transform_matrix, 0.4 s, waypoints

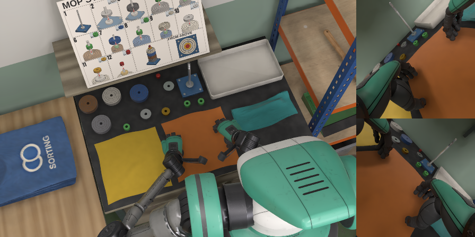R 394 70 19, 10 5 -99, 89 44 11, 60, tips 15 9 124, 21 84 125, 4 84 125, -12 84 121, -28 87 109. L 364 249 18, 10 -1 -100, -99 4 -10, 61, tips 14 -9 124, 21 -84 125, 4 -84 125, -13 -85 122, -28 -87 110. Base. Camera -261 254 1709, 41 -1 -91, -12 -99 -4
right matrix: -0.440 0.893 0.096 0.394 0.898 0.437 0.049 0.070 0.002 0.108 -0.994 0.019; gripper: 0.060; thumb: 0.015 0.009 0.124; index: 0.021 0.084 0.125; middle: 0.004 0.084 0.125; ring: -0.012 0.084 0.121; little: -0.028 0.087 0.109
left matrix: -0.040 -0.994 0.098 0.364 -0.999 0.040 -0.007 0.249 0.003 -0.098 -0.995 0.018; gripper: 0.061; thumb: 0.014 -0.009 0.124; index: 0.021 -0.084 0.125; middle: 0.004 -0.084 0.125; ring: -0.013 -0.085 0.122; little: -0.028 -0.087 0.110
base: 0.000 0.000 0.000

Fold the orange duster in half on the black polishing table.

right matrix: -0.439 0.893 0.099 0.405 0.898 0.437 0.049 0.072 0.001 0.110 -0.994 0.018; gripper: 0.059; thumb: 0.015 0.010 0.124; ring: -0.012 0.085 0.121
left matrix: -0.031 -0.994 0.106 0.374 -1.000 0.031 -0.005 0.251 0.002 -0.106 -0.994 0.016; gripper: 0.059; thumb: 0.015 -0.010 0.125; index: 0.021 -0.085 0.125
